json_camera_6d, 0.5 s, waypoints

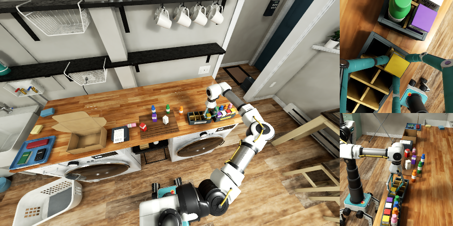R 342 21 1003, 16 59 79, 15 77 -61, 37, tips 0 -23 198, 23 13 199, -22 12 199. Camera 1935, -1 -59 -80
{"arm": {"position": [0.342, 0.021, 1.003], "rotation": [0.975, -0.219, -0.032, 0.154, 0.774, -0.614], "gripper": 0.037, "thumb": [0.000, -0.023, 0.198], "index": [0.023, 0.013, 0.199], "middle": [-0.022, 0.012, 0.199]}}

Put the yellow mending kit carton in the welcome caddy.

{"arm": {"position": [0.342, 0.021, 1.004], "rotation": [0.975, -0.219, -0.031, 0.154, 0.774, -0.614], "gripper": 0.047, "thumb": [0.000, -0.030, 0.199], "index": [0.028, 0.016, 0.199], "middle": [-0.028, 0.015, 0.199]}}
